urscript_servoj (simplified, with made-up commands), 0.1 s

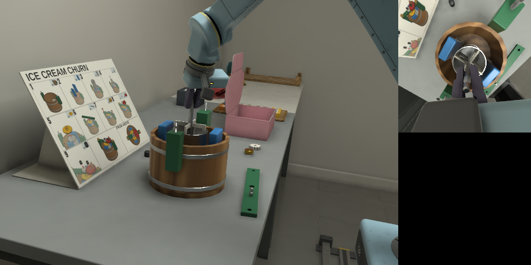R joints 4 32 -23 98 -2 37 7, 595 -229 211, 27 -26 -93, -70 -71 -1, 10. Torso joints 515. Base. Camera 319 650 407, 26 -92 -28, -95 -29 7
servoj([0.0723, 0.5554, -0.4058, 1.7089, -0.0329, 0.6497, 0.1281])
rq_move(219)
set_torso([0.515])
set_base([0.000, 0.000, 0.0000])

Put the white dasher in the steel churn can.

servoj([0.0829, 0.5913, -0.3887, 1.7423, 0.0022, 0.5707, 0.1439])
rq_move(230)
